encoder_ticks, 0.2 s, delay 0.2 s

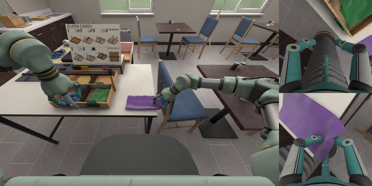R joints 85 45 -105 102 -91 54 -56, 484 -121 2, 0 52 -86, -1 -86 -52, 11, tips 0 -18 143, 10 6 142, -10 6 142. L joints 114 66 -99 128 -113 115 8, 363 308 185, 0 0 -100, 96 -27 0, 61, tips 0 38 146, 33 -19 146, -33 -19 146. Torso joints 354. Base. Head 0 48. Camera 104 0 537, 67 0 -75, 0 -100 0
3013,2558,849,3208,1011,2666,1408,11,0,-18,143,10,6,142,-10,6,142,3346,2797,916,3504,763,3358,2141,61,0,38,146,33,-19,146,-33,-19,146,354,0,0,2048,2048,2594

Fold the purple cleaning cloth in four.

3017,2558,848,3210,1011,2671,1410,27,0,-22,147,19,11,147,-18,10,147,3346,2798,916,3505,763,3359,2141,61,0,39,147,33,-19,146,-33,-18,146,354,0,0,2048,2047,2594
